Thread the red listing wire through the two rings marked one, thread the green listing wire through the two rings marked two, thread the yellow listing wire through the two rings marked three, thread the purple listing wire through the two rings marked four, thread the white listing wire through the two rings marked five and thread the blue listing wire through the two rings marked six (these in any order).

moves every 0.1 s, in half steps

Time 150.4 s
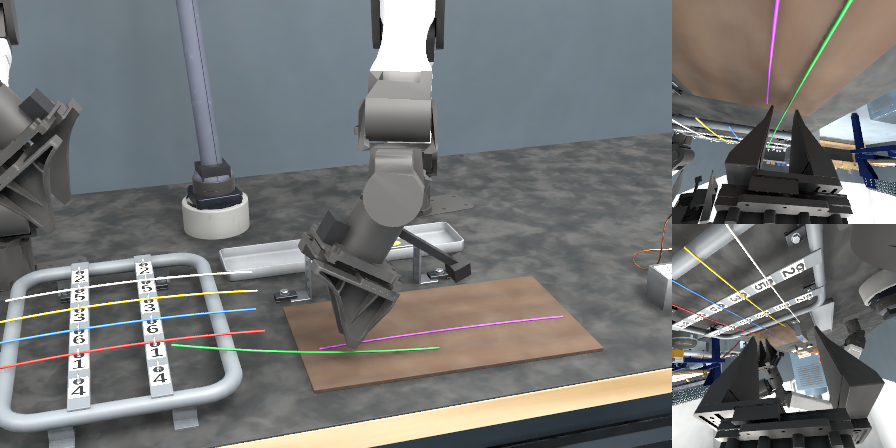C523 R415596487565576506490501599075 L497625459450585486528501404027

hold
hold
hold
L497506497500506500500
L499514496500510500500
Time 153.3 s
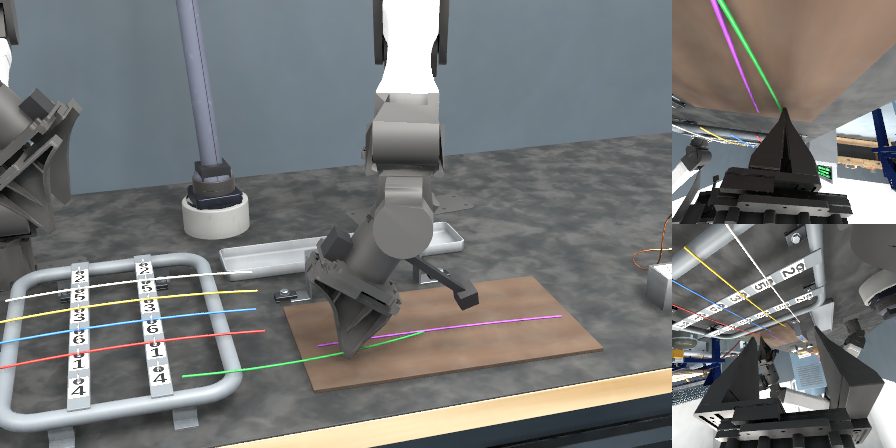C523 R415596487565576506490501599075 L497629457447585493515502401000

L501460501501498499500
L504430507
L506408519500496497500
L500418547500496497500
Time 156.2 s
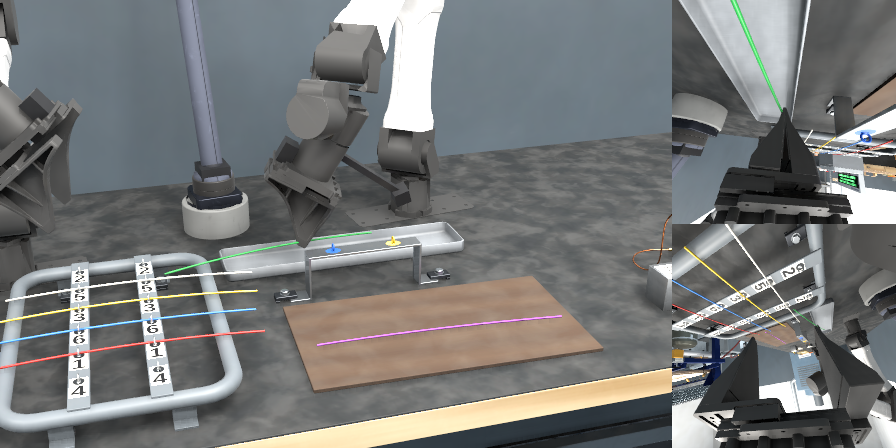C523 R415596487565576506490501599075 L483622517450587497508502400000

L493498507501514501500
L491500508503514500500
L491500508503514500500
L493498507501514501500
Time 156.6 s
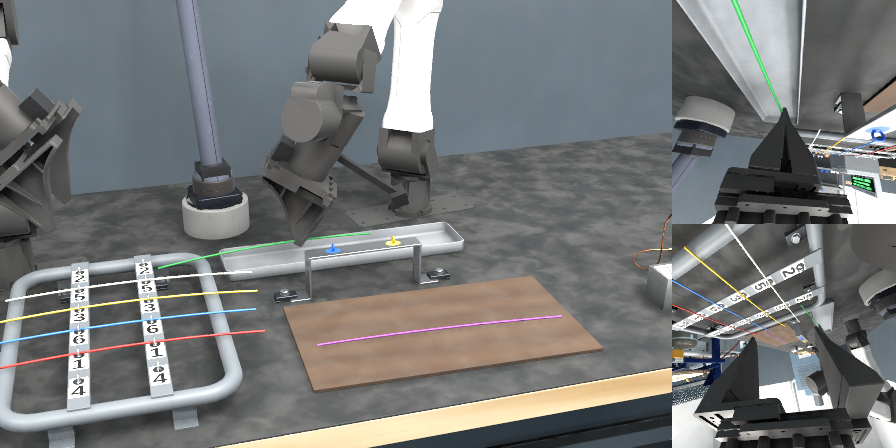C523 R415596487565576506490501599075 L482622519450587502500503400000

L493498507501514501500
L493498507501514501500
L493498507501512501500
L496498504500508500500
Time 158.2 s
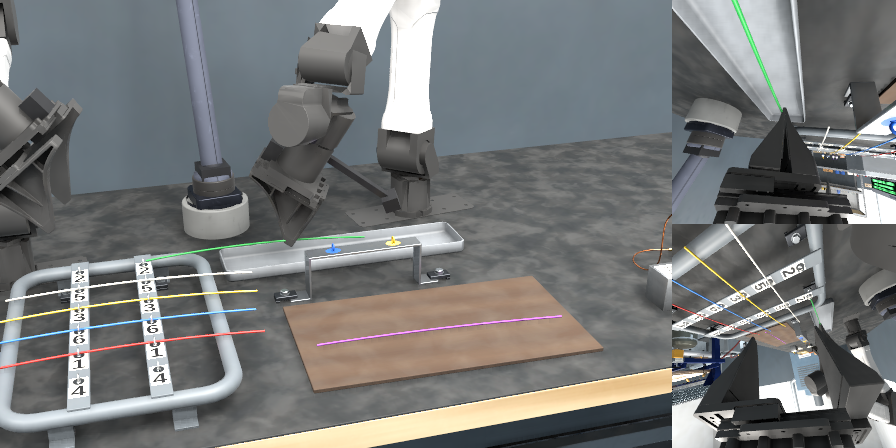C523 R415596487565576506490501599075 L479622519450586508490503401000

L480502491
L474502486
L471502486500498500500
L478500488
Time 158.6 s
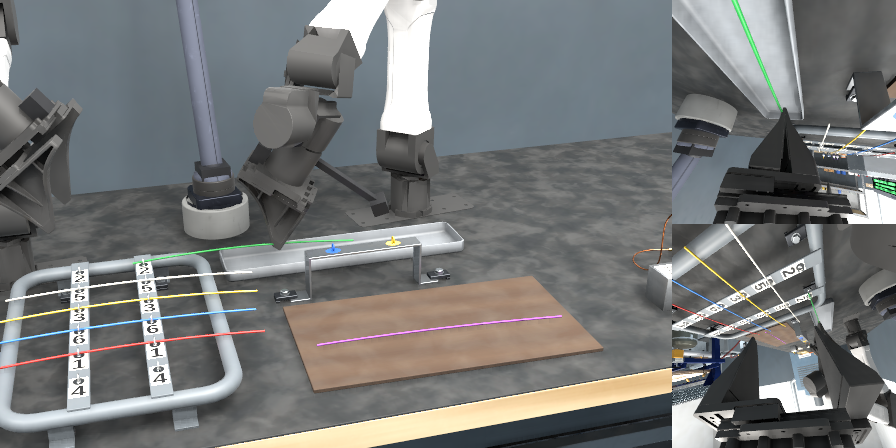C523 R415596487565576506490501599075 L474623517450586508490503401000

hold
hold
hold
L485502487499504501500
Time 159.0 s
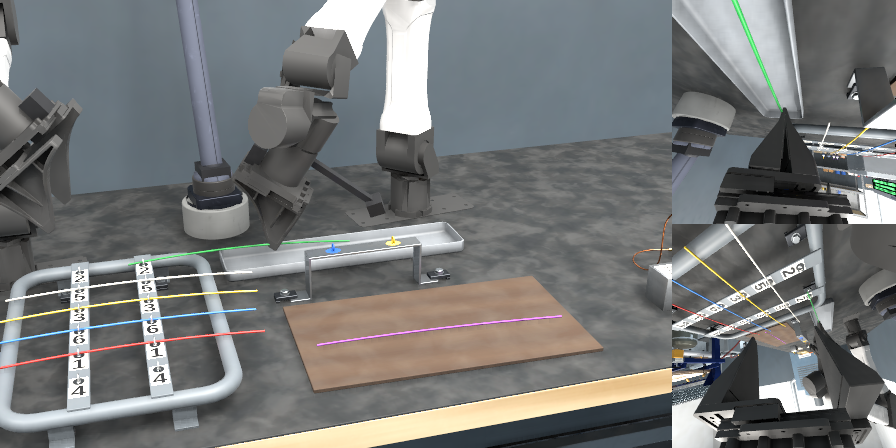C523 R415596487565576506490501599075 L473622516450586508490503401000

L471504478497508503500
L460502477498508504500
L454502483
L457500486
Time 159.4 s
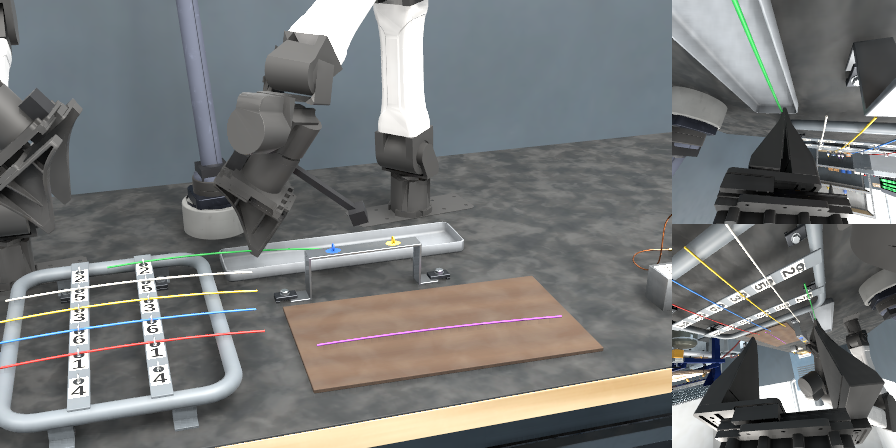C523 R415596487565576506490501599075 L467623513449585509486502401000

L465500489499498501500
L476500492
hold
hold
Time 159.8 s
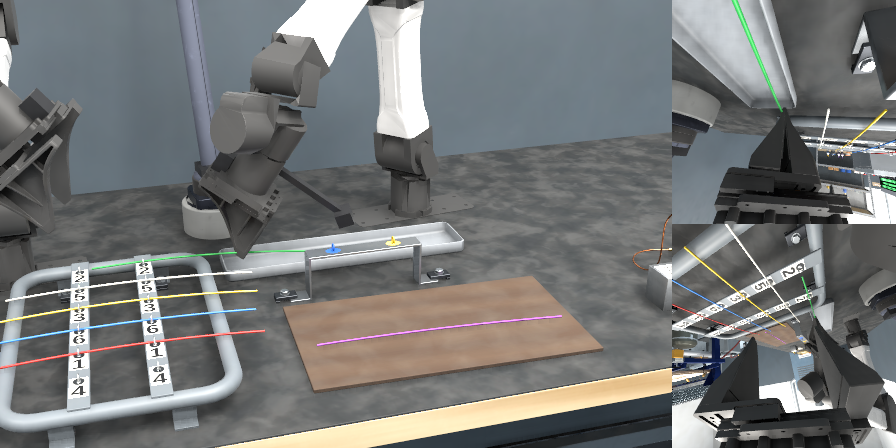C523 R415596487565576506490501599075 L463623512448585509486502401000

L500500497499500499500
hold
hold
hold
L490500498
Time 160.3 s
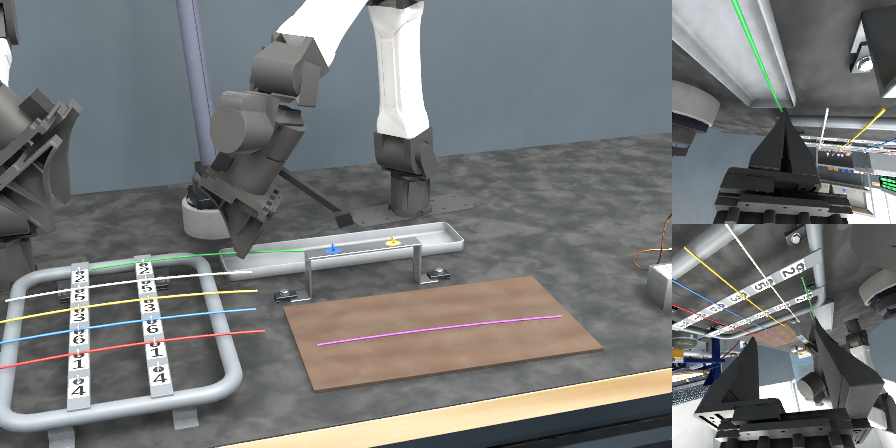C523 R415596487565576506490501599075 L463623512449585508486501401000

L482500495
L478500494
L476500492
L472500491
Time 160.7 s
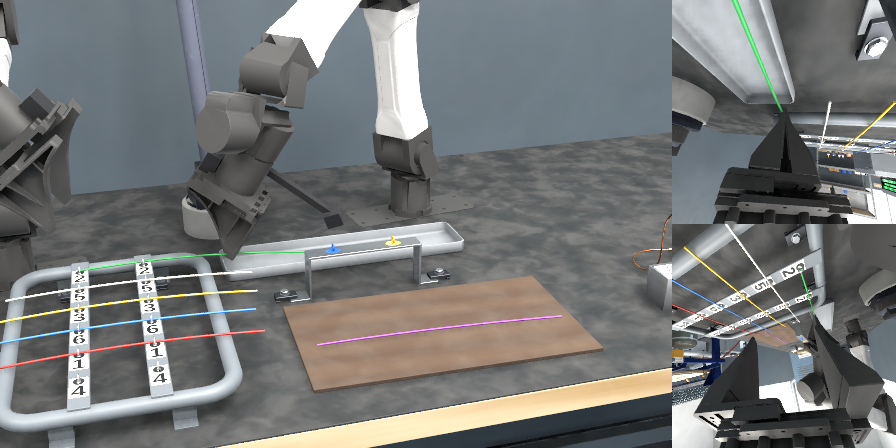C523 R415596487565576506490501599075 L459623511449586509486502401000

L469498491499498501500
L479498492
L490500495
hold
hold
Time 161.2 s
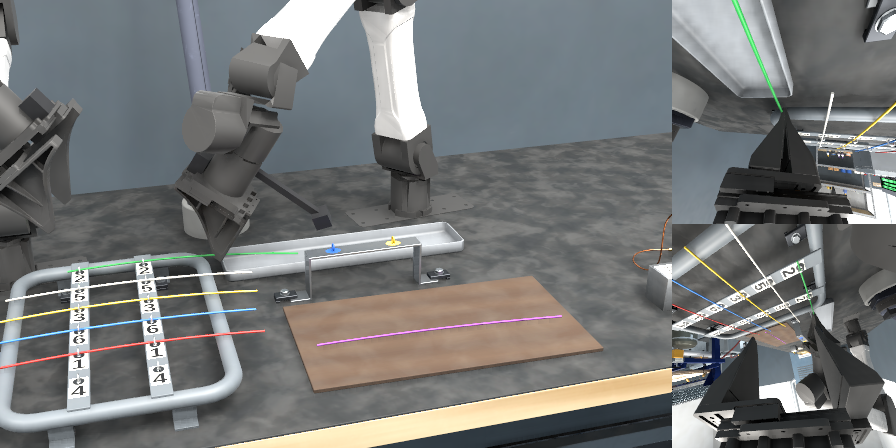C523 R415596487565576506490501599075 L456623510448585508486501401000

L497500497499500499530
hold
hold
L497500494499498501500
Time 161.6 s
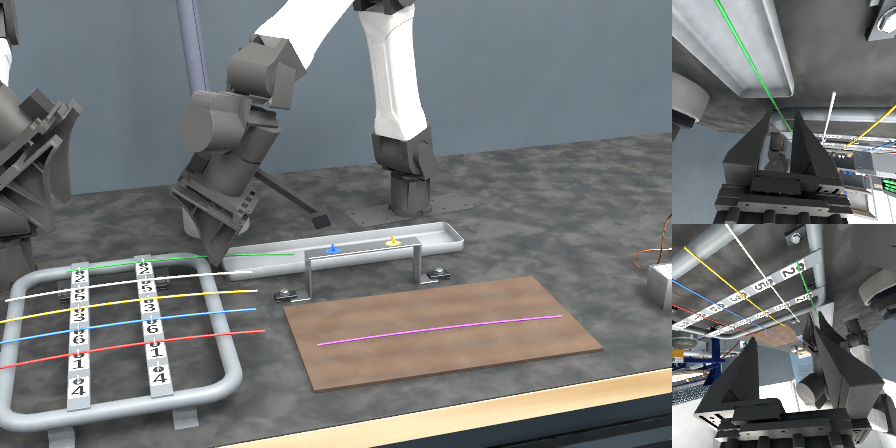C523 R415596487565576506490501599075 L455623510449586509486502401030

L502500496499494501500
L527500505497472497500
L555502515499450493500
L573504517499440493500
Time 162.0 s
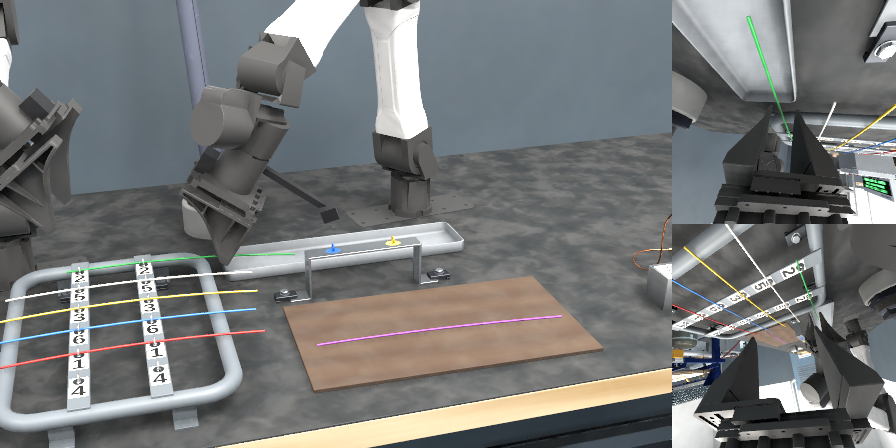C523 R415596487565576506490501599075 L460623511450587500502501400030

L575508515499444493500
L558506512499464496500
L535504508499484499497
L517502503
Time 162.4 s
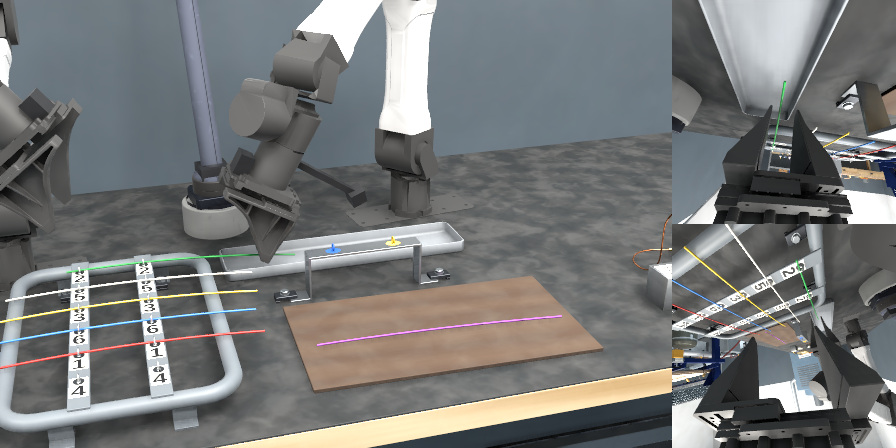C523 R415596487565576506490501599075 L471624514454588488526501404028

L506500500499498501497
L501500499
L499500499500498500497
hold
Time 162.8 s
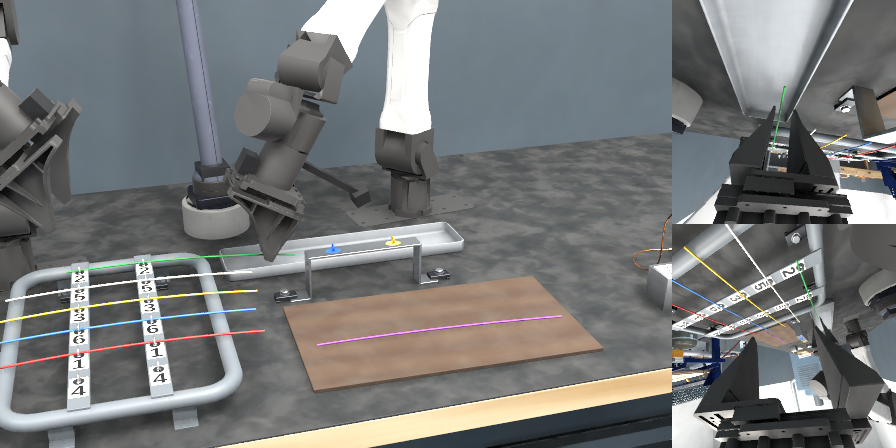C523 R415596487565576506490501599075 L472624514454588488527500404022

L500498497500498500497
hold
L500500500500500500497
hold
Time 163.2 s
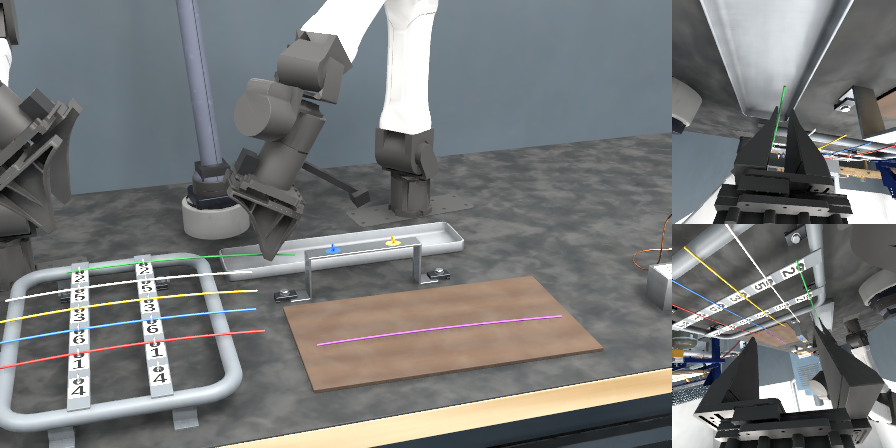C523 R415596487565576506490501599075 L472624514454588488527501404016

L501500499500500500497
hold
L500498500500500500497
hold
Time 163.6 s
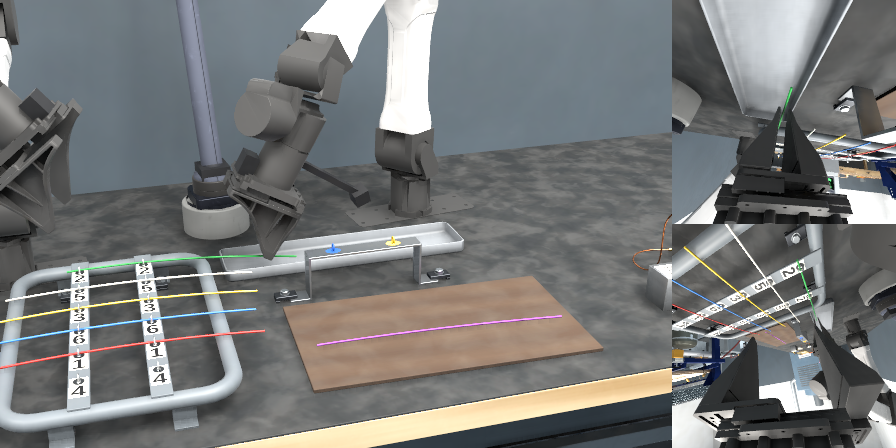C523 R415596487565576506490501599075 L472624514454588487527501404010

L500500500500500500497
hold
L500500500500500500497
hold
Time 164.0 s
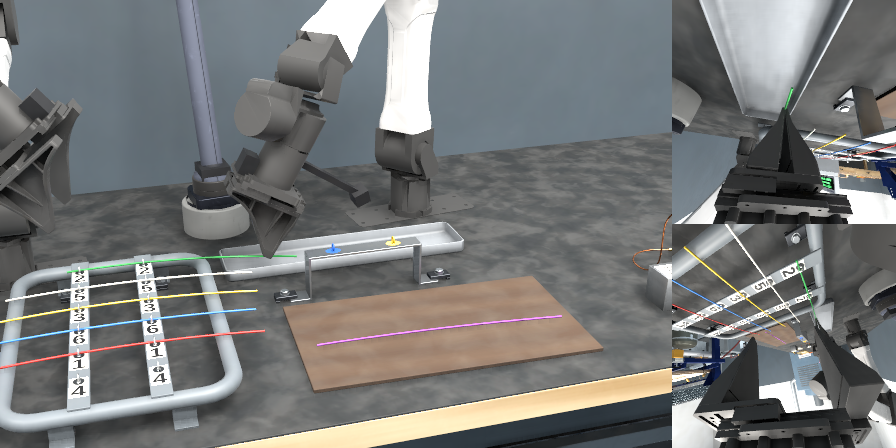C523 R415596487565576506490501599075 L472624514454588487527501404001

L496498498
L482498495
L464498490
L444498484
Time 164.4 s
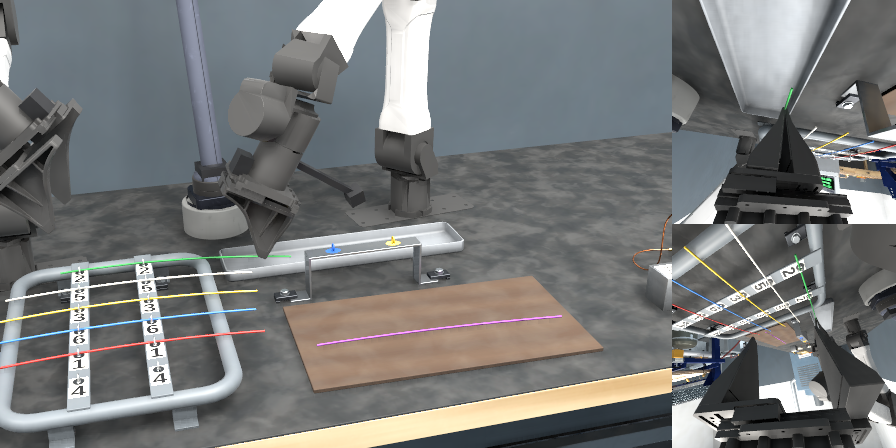C523 R415596487565576506490501599075 L469624513454588488527501404001

L433496481
L438496484497498500500
L452496487
L472500493
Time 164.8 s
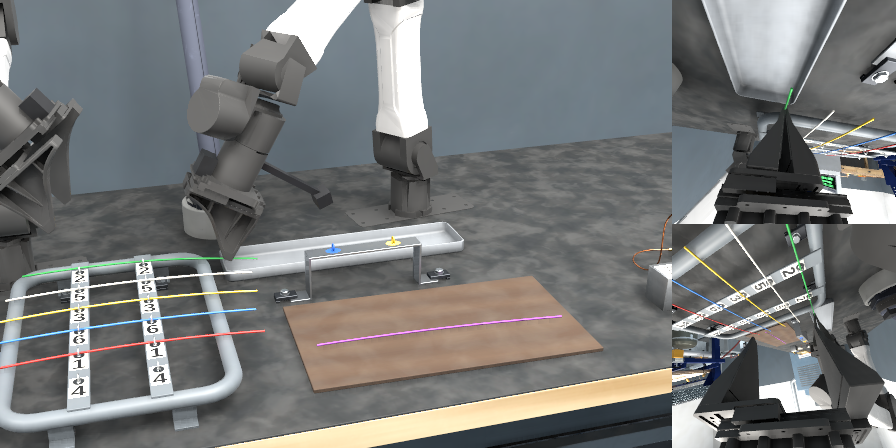C523 R415596487565576506490501599075 L458623510454588486528500404001

hold
hold
hold
L500504500501500499512
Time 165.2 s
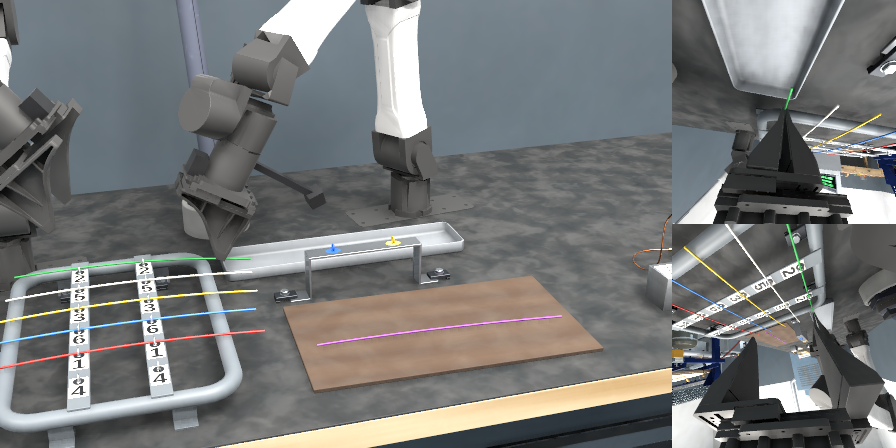C523 R415596487565576506490501599075 L456623510454588486527499404001

hold
hold
hold
L501496501
L506472503502500496500
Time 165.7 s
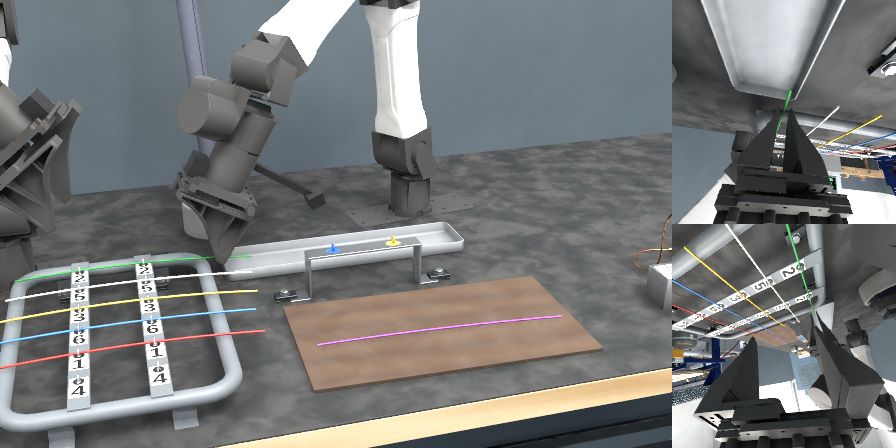C523 R415596487565576506490501599075 L456623510454588487527500404013

L511448503502500493500
L523432498502500487500
L538434491503502480500
L563456479507504472500
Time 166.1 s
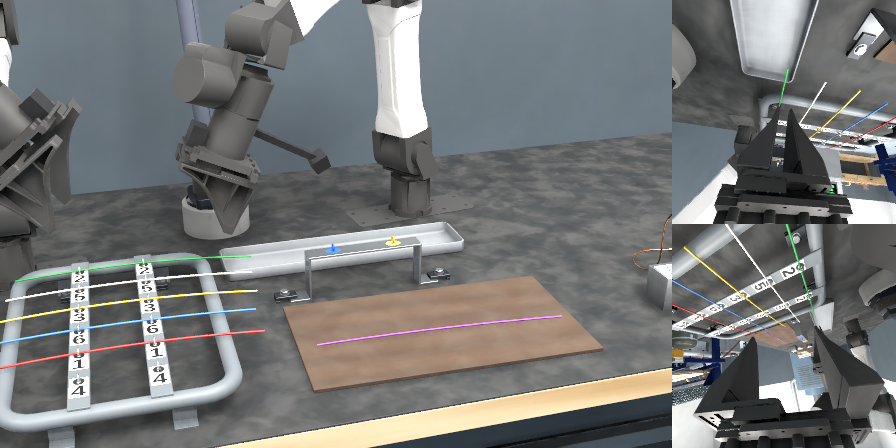C523 R415596487565576506490501599075 L461611509462592489527499404013

L586482466508504465500
L600502458508504462500
L605506454508504459500
L608508451508502459500
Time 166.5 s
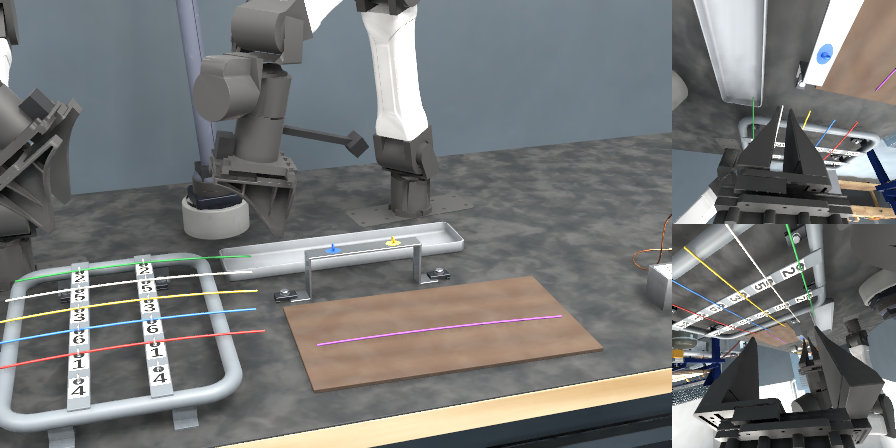C523 R415596487565576506490501599075 L479611501486599494525498403013

L605508451508502459500
L606508452508504459500
L605506454510504458500
L603504452510504458500
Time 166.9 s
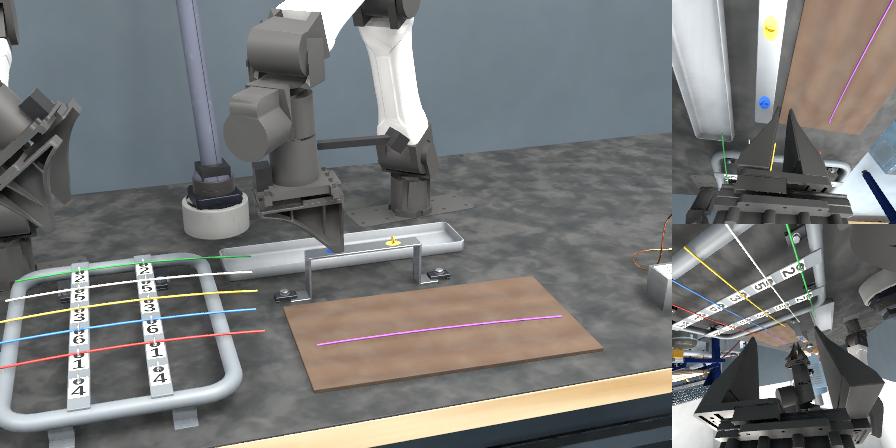C523 R415596487565576506490501599075 L499612492512599500522497403013

L604504450510504458500
L604504450508504459500
L605504451508504459500
L605506454510504461500
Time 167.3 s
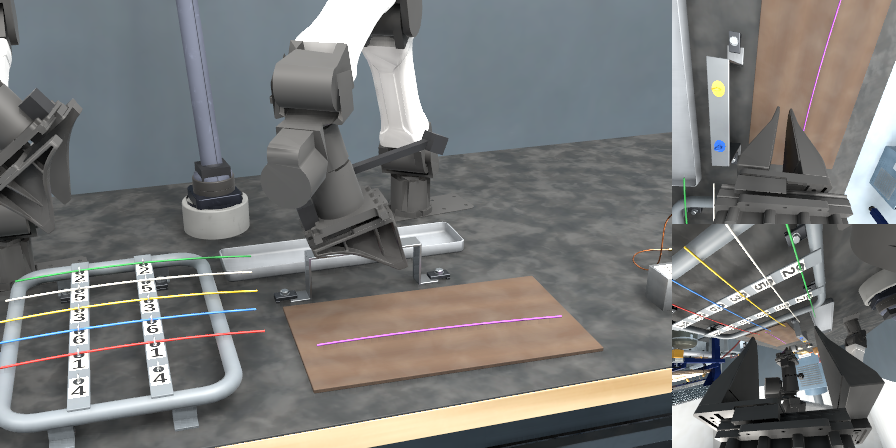C523 R415596487565576506490501599075 L518613483537593505520497402013

L599510457510504461500
L586528463508502468500
L570546470506502475500
L552554476505502482500
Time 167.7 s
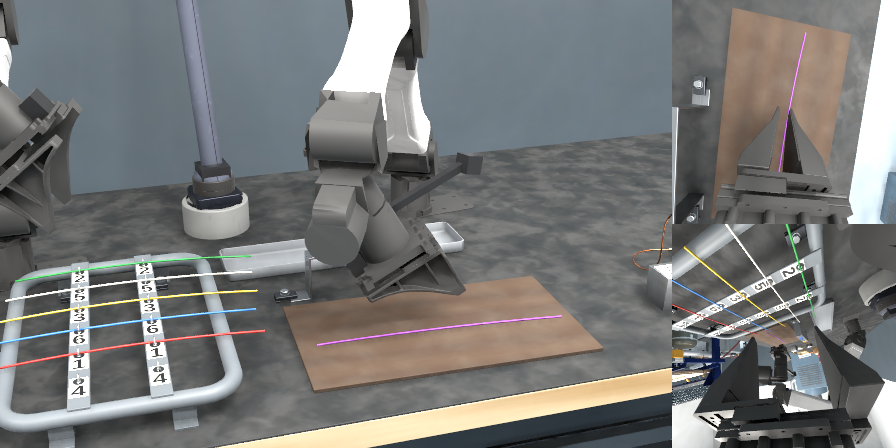C523 R415596487565576506490501599075 L533619477554584508518498402013

L537548481503502486500
L523532489
hold
hold
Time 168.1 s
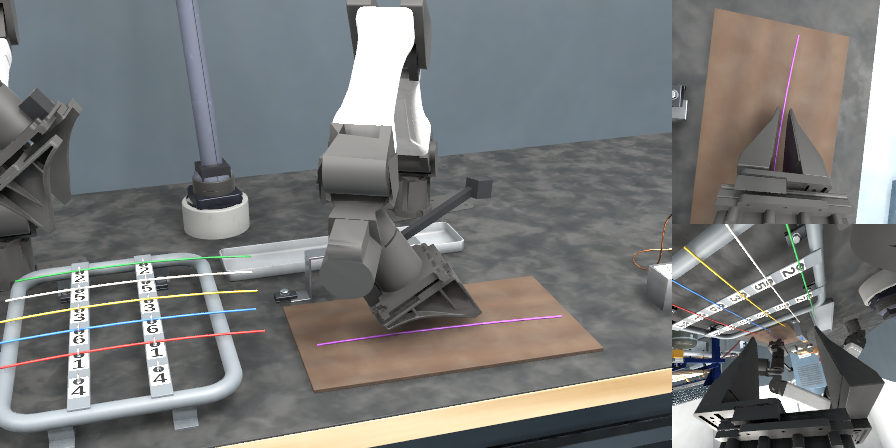C523 R415596487565576506490501599075 L536624475558581509518498402013

hold
L501516499
L503528497
L503524497
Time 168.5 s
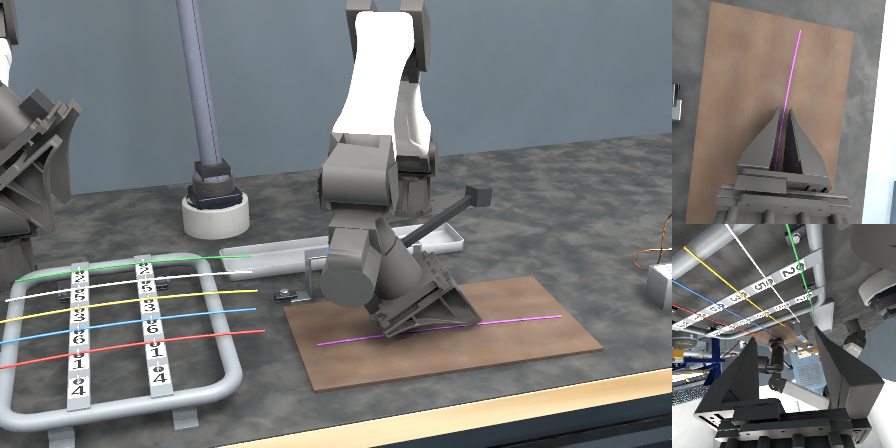C523 R415596487565576506490501599075 L537627475558581509518498402013

hold
L501506499
hold
L500506497500500500497
hold
